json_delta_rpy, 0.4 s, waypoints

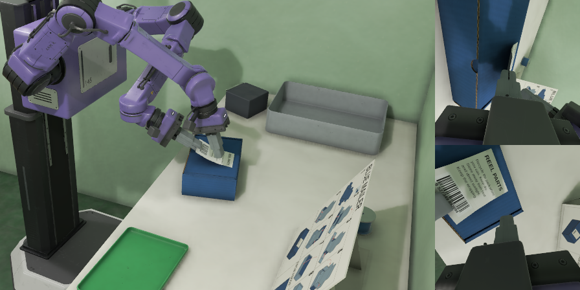R 583 -112 897, 33 8 -94, 94 7 33, 0. L 496 -66 871, 85 25 -47, 45 13 88, 0. Base. Camera 1028 -1306 1670, -30 81 -51, 92 39 7

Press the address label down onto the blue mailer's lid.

{"right": {"position": {"x": 4.8, "y": 72.7, "z": -40.3}, "rotation": {"roll": -2.0, "pitch": -5.9, "yaw": 10.5}}, "left": {"position": {"x": -5.4, "y": -2.6, "z": -20.7}, "rotation": {"roll": -0.1, "pitch": 0.0, "yaw": 0.0}}}
